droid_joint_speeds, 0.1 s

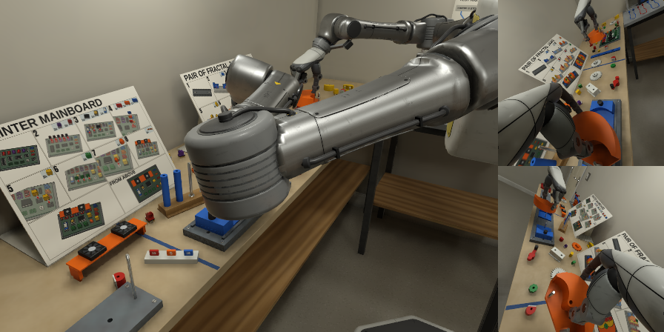R joints 42 73 -39 121 84 -59 -2, 585 -268 188, 0 0 -100, 57 82 0, 36, tips 12 13 134, 17 82 135, 7 49 68, -11 46 60. L joints 49 66 -57 134 60 -57 29, 528 152 155, -3 -1 -100, -62 78 1, 36, tips 12 -13 134, 18 -83 135, 7 -48 68, -11 -46 60. Torso joints 731. Base. Camera 98 858 533, 47 -76 -45, -85 -53 0

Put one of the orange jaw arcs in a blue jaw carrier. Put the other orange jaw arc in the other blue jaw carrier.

[0.00, 0.00, 0.00, 0.01, 0.00, 0.00, 0.01, 0.80, 0.010, 0.001, 0.000, 0.000, 0.000, 0.000, 0.000, 0.000, 0.000, 0.000, 0.000, 0.000, 0.06, -0.48, -0.14, -0.30, -0.23, -0.08, 0.08, 0.79, 0.000, 0.000, 0.000, 0.000, 0.000, 0.000, 0.000, 0.000, 0.000, 0.000, 0.000, 0.000, 0.000, 0.000, 0.000, 0.00]
